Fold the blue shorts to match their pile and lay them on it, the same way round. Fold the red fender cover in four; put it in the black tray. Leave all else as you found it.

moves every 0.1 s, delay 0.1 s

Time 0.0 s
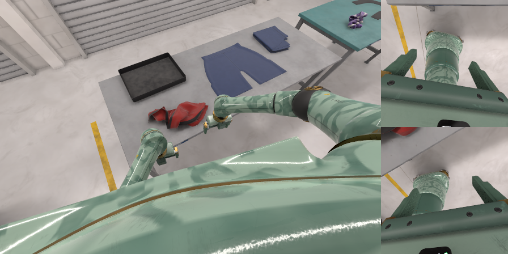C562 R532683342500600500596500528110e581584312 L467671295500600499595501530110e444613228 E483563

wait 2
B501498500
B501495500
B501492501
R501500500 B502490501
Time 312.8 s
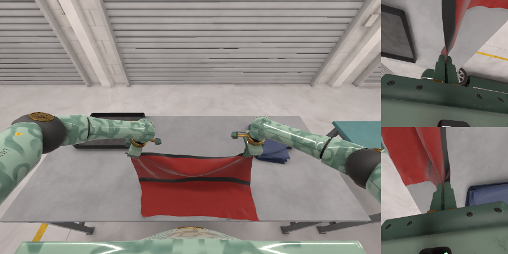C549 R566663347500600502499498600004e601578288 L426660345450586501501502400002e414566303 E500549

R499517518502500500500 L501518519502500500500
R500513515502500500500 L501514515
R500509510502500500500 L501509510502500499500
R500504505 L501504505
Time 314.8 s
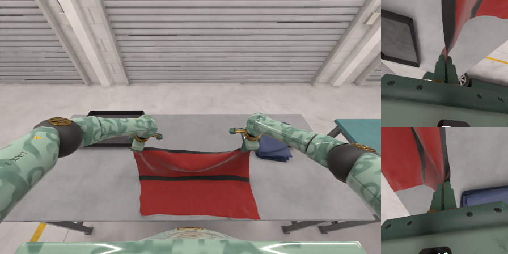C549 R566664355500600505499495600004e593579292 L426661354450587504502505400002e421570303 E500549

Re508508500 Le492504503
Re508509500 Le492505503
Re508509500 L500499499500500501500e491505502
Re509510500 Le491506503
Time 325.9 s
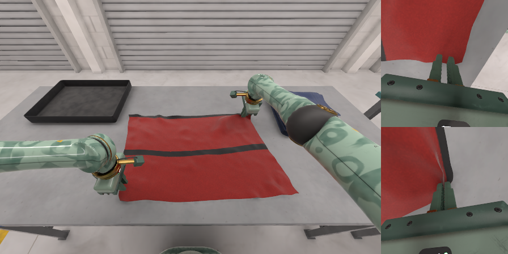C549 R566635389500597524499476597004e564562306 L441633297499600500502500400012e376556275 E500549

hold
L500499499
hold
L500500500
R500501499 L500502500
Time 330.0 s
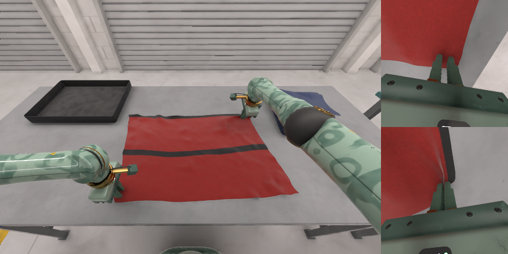C549 R566637388499597524499476597004e563563306 L436638294501600500501500400012e373558270 E500549

L491504498
L491504499
L492504499
L492504499
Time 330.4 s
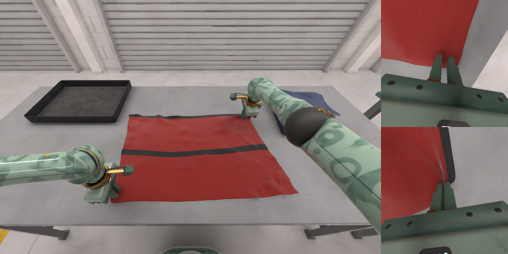C549 R566637388499597524499476597004e563563306 L433638294501600500501500400012e371557267 E500549

L492504498
L492504498
L493504499
hold
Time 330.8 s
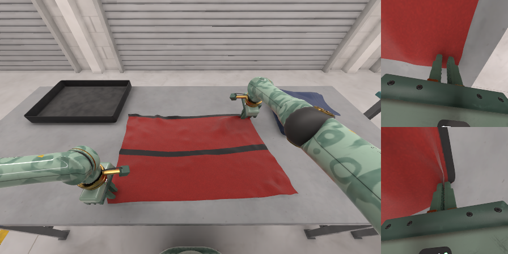C549 R566637388499597524499476597004e563563306 L430638293501600500501500400012e370556265 E500549

hold
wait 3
Re492498501
hold
hold
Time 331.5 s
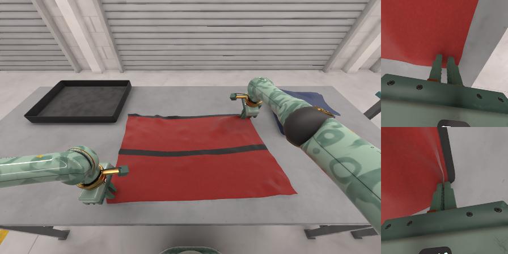C549 R566637388499597524499476597004e562563306 L429638293501600500501500400012e369556264 E500549

hold
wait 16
R501503499 L497504499
R503503498 L495504499
R504503497 L493503499
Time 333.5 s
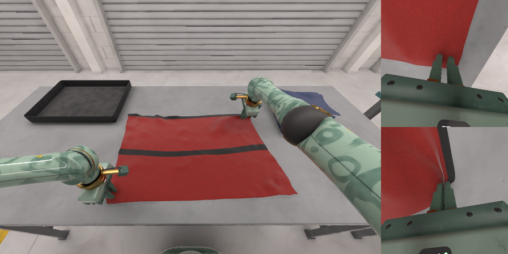C549 R566637388499597524499476597004e561562306 L429638293501600500501500400012e369556264 E500549

R505504497 L493503499
R505504497 L493503499
R505504498 L493503499
R505504498 L494503500
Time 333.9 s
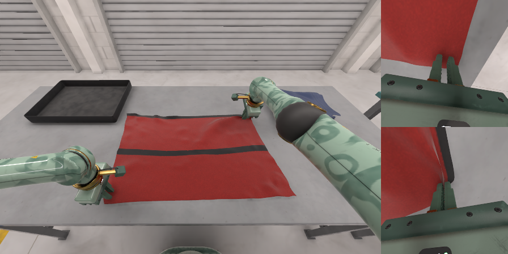C549 R567637387499597524499476597004e558560307 L427638293501600500501500400012e368555262 E500549

L496503500
R502504499
hold
hold
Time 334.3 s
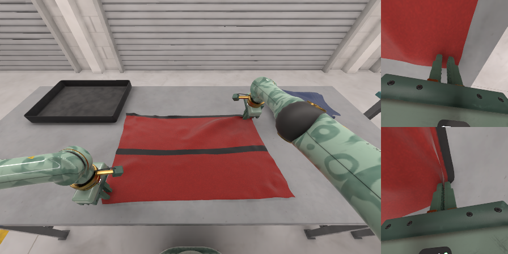C549 R568637387499597524499476597004e558560307 L426638293501600500501500400012e368555261 E500549

R503502499
R505500500500500499500
R507499500
R508499500500500499500
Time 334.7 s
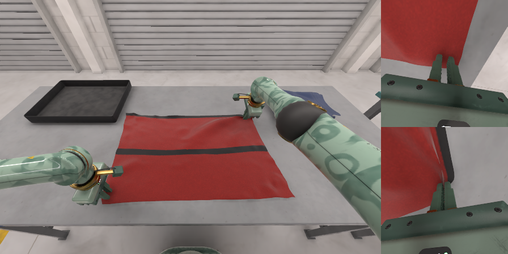C549 R569637387499597524499476597004e558560307 L426638293501600500501500400012e367555261 E500549

R508499500
R508499500 L499502500
R509499499
R510499499
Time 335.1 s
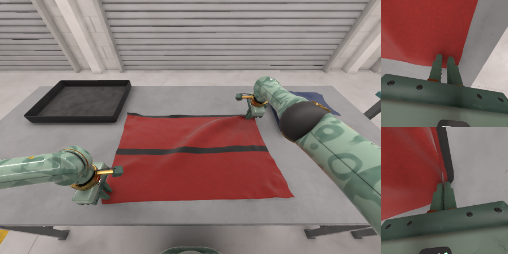C549 R572637387500597524498476597004e560560306 L426638293501600500501500400012e367554261 E500549

R510499500 L499503499
R509499500
R507500500
R506500500
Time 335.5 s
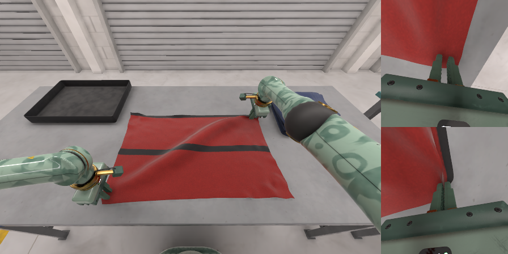C549 R576637387500597524498476597004e563560306 L426638293500600500501500400012e367555261 E500549

hold
hold
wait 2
L498503500
L496503500
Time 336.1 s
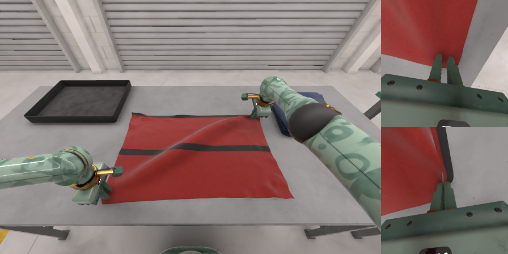C549 R578637387500597524498476597004e565561306 L426638293500600500501500400012e367555261 E500549

L494502500
L493503499
L493503499
L494503499
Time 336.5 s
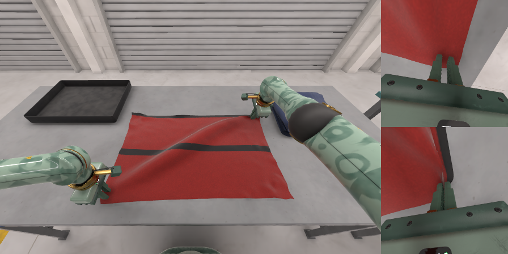C549 R578637387500597524498476597004e565561306 L424638293501600500501500400012e367554259 E500549

L495503499
hold
hold
hold
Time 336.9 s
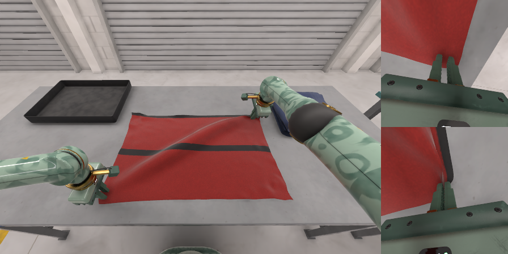C549 R578637387500597524498476597004e565561306 L423638293501600500501500400012e366554258 E500549

L497492499500500501533
L497481500
L500473506
L501472514499500501500
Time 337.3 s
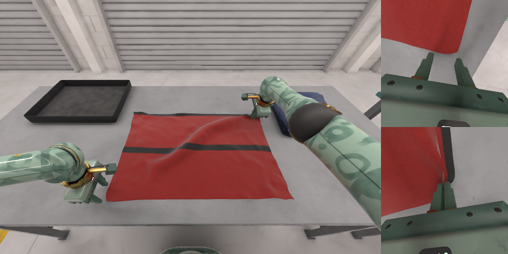C549 R578637387500597524498476597004e565561306 L422633293500600500501500400045e366552257 E500549

L501475528
L501479541
L501485546
L501490546
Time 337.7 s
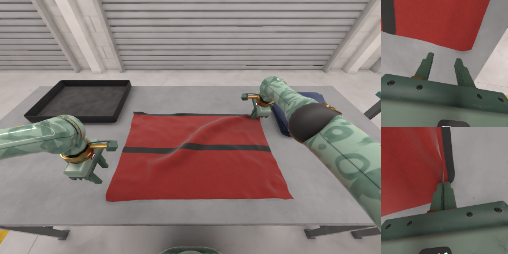C549 R578637387500597524498476597004e565561306 L423622307499600499501499400045e368549263 E500549

L501495544
L501498542
L500500541e517500524
L500500541
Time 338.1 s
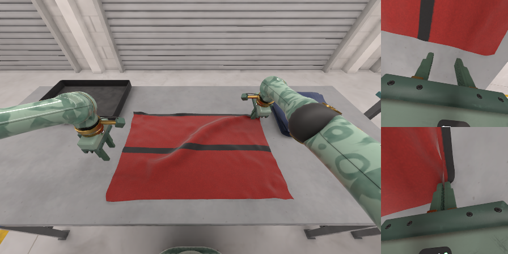C549 R578637387500597524498476597004e565561306 L423621326500600499501499400045e374549274 E500549

L500500542
L500500543
L499500543
L499500543
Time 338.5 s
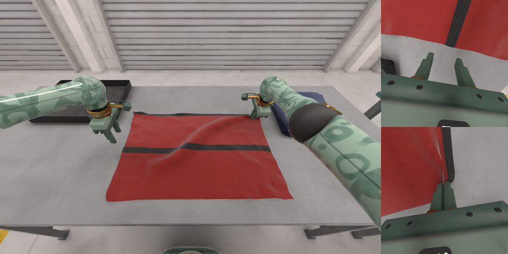C549 R578637387500597524498476597004e565561306 L423621345500600499501499400045e383550285 E500549

L499500540
L500500535
L499500528
L499500520
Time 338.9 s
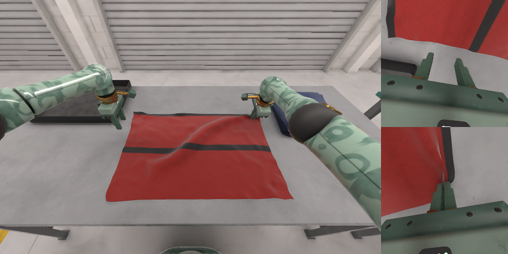C549 R578637387500597524498476597004e565561306 L423620362500600498501498400045e396552295 E500549

L499501510
hold
hold
hold
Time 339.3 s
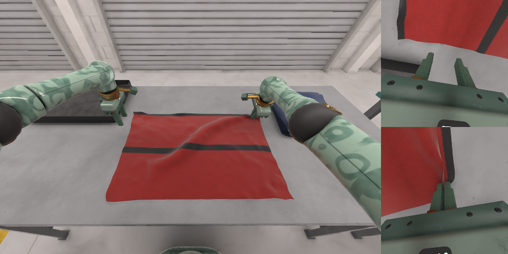C549 R578637387500597524498476597004e565561306 L422621366500600499501499400045e402553298 E500549

R500497501 L500500500
R500494502
R500491502500501501500e514501498
R500490501e526505494
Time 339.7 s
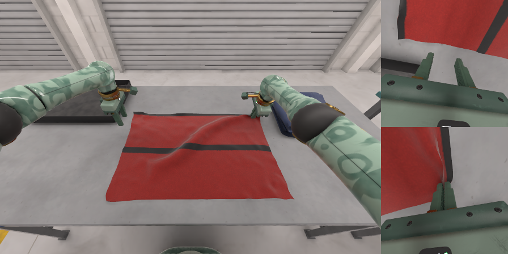C549 R578635388500597524499476597004e567561306 L422621366500600499501499400045e402553298 E500549

R501492497500500500500e532509491
R500494493e531509489
R500495492e524507490
R500497493
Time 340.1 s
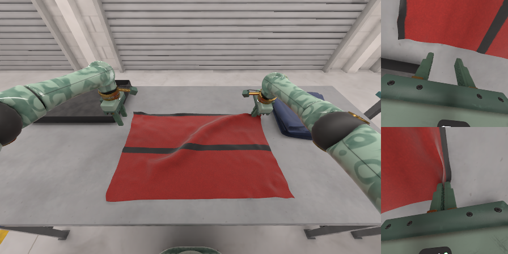C549 R578632386500597524499476597004e579564302 L422621366500600499501499400045e402553298 E500549

R500498496
hold
hold
hold
hold
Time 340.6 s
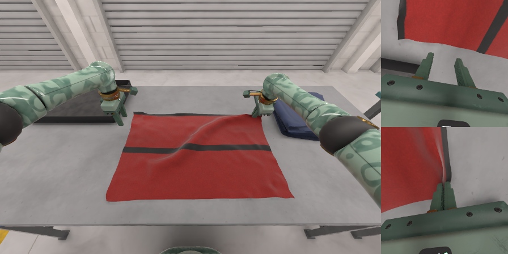C549 R578632385500597524499476597004e583565301 L422621366500600499501499400045e402553298 E500549

R500499499
R500500497 B502499500
R499500494 B505499500
R499500492 B507498500
R498500490 B509497500
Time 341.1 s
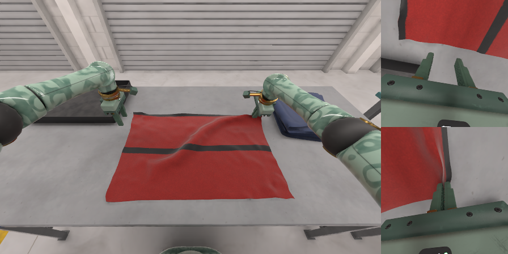C549 R578631384500597524499476597004e585566300 L422621366500600499501499400045e402553298 E500549

R497500487 B511497501
R497500486 B513497501
R497500485 B514497500
R497500485 B514496500
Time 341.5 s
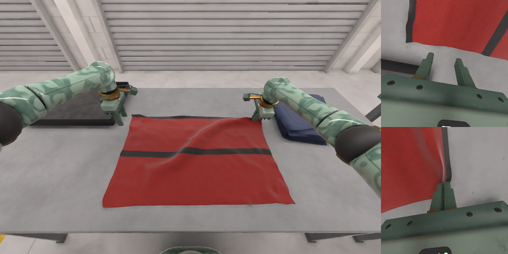C549 R577632379500597524499476597004e592568296 L422621366500600499501499400045e402553298 E500549

R497500484 B514496500
R497499484 B514496501
R497499485 B514496501
R497500486 B513496501
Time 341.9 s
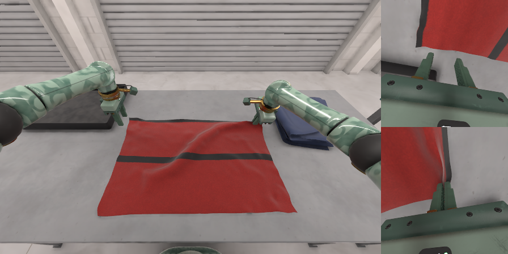C549 R575631372500597525499475597004e599570291 L422621366500600499501499400045e402553298 E500549

R497500488 B512497500
R497499489 B510498500
R498499491 B508498500
R499499494 B505498500
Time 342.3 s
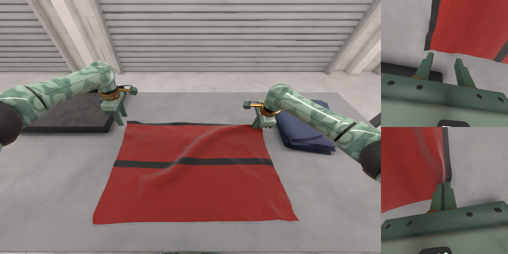C549 R574632367500597524499476597004e603570288 L422621366500600499501499400045e402553298 E500549

R500500497 B503499500
hold
hold
hold
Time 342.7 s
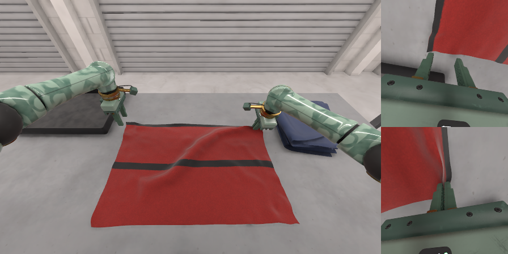C549 R574632366500597524499476597004e604570287 L422621366500600499501499400045e402553298 E500549

R500499499
hold
hold
L501503507500500500491
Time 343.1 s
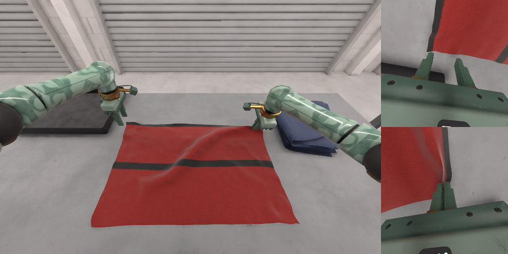C549 R574632365500597524499476597004e604570287 L422621366500600499501499400045e402553298 E500549

L502508514
L503514517501500500500
L503518516
L502521510
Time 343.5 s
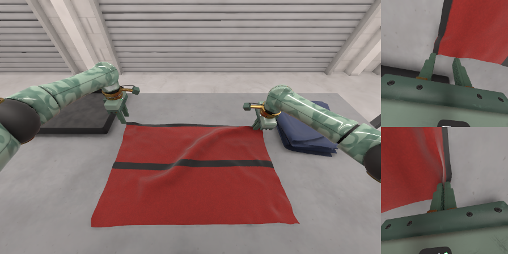C549 R574632365500597524499476597004e604570287 L423625371500600499501499400036e410555301 E500549

L500522504
L500519502
L500514501
L500507500
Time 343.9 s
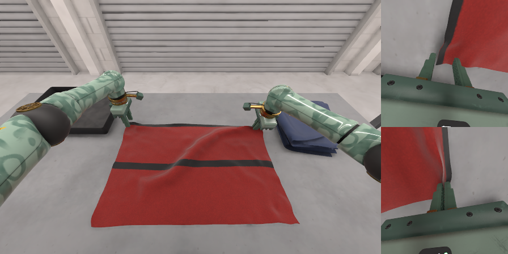C549 R574632365500597524499476597004e604570287 L423634373500600500501500400036e421560304 E500549

hold
hold
hold
L500501500
L500503500
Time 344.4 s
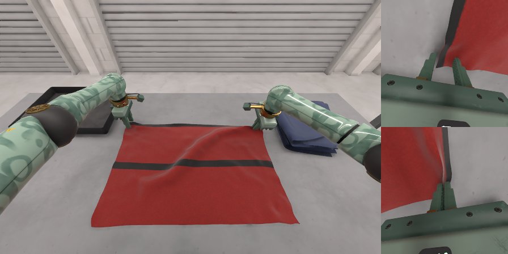C549 R574632365500597524499476597004e604570287 L423636374500600500501500400036e423561304 E500549

L500504500
L500503500
L500503500500501499500
L500504500e514501500
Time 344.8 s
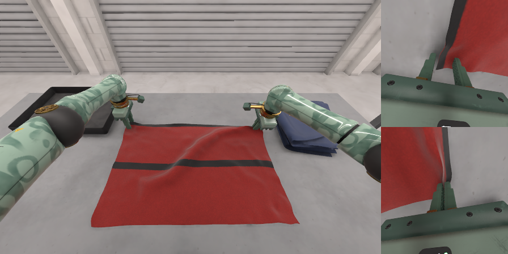C549 R574632365500597524499476597004e604570287 L423638374500600500501500400036e427562304 E500549

L501504499e504502499
L500500500e499500499
Le499500499
hold
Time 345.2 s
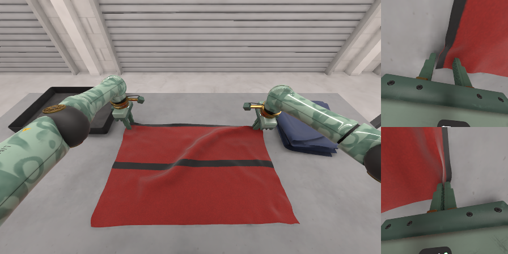C549 R574631365500597524499476597004e604570287 L423638374501600500500500400036e430562305 E500549

hold
hold
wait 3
L500501500501500500496
L500501499
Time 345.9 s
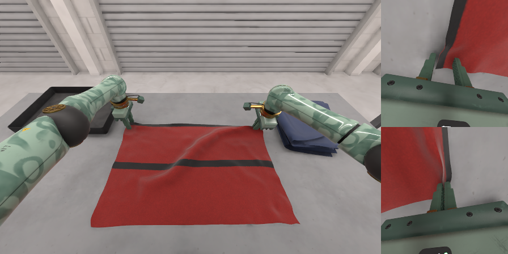C549 R574631365500597524499476597004e604570287 L423638374501600500500500400036e430562305 E500549

L500501498500500500495
L499502497
L500502497500500500497
L500502497
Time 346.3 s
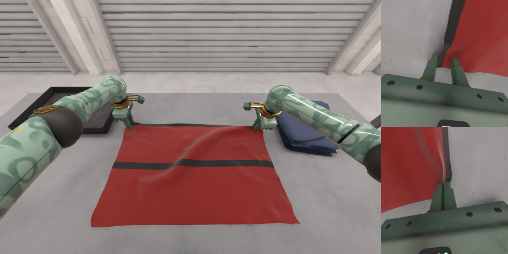C549 R574631365500597524499476597004e604570287 L424638373500600500500500400028e425562304 E500549

L499502497500500500496
L499502497
L499502497500500500496
L500501496
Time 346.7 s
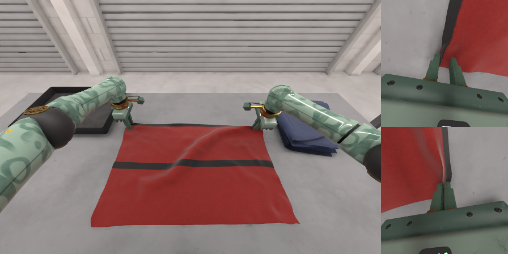C549 R574631365500597524499476597004e604570287 L423638372500600500500500400021e421562303 E500549

L500502496500500500496
hold
L500502497500500500493
L500502497500500500493
